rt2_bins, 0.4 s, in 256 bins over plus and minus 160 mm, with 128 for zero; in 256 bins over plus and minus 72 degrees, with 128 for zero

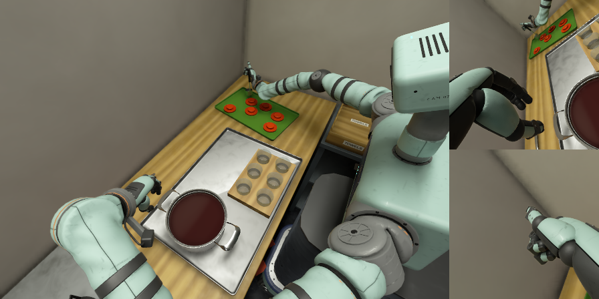R 765 -489 162, 98 21 6, 21 -97 10, 0, tips 46 84 65, 19 41 56, 4 42 57. L 521 357 308, 10 -14 -98, -37 91 -17, 27, tips 12 -19 105, 17 -58 105, 4 -59 105. Base. Camera 238 466 772, 36 -54 -76, -84 -54 -2

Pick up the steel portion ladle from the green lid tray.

0 122 139 185 128 128 151 255 128 128 128 128 128 127 128 128 126 128 128 128 128 128 128 172 128 128 128 128 128 128 128 128 128 128 128 128
